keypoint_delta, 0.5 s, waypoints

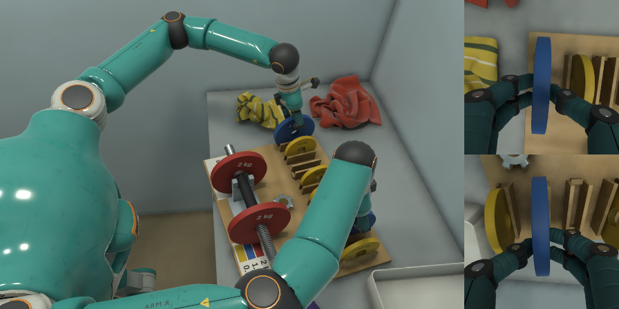R 264 707 418, 24 97 8, -30 0 95, 8, tips 0 -13 145, 12 13 147, -12 12 146. L 170 710 735, 24 97 8, 30 1 -96, 8, tips 0 12 144, 12 -13 146, -12 -13 146. Base. Camera 826, -1 76 66, 100 1 0

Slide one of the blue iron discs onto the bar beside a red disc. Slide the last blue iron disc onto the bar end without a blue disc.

R493470497497499508502499492t500530481i500473486m500475487 L493470498498499507503499491t500472482i500524488m500525488 B500500500
